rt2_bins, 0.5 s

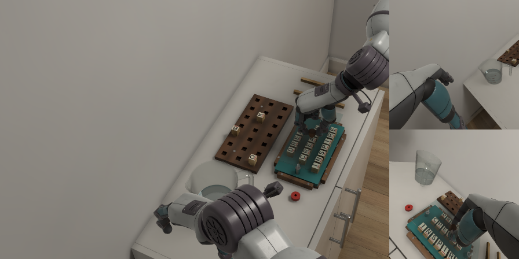R 602 44 93, -1 1 -100, 89 45 0, 5, tips 21 40 153, 24 76 154, 9 56 78. L 537 570 308, 0 1 -100, -100 0 0, 119, tips 22 14 152, 30 -130 154, 6 -130 154. Camera 138 923 1242, 48 -45 -75, -76 -64 -9

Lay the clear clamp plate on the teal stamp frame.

0 128 129 127 129 128 120 255 128 128 128 128 128 128 128 128 128 128 128 128 128 128 128 0 128 128 128 128 128 128 128 128 128
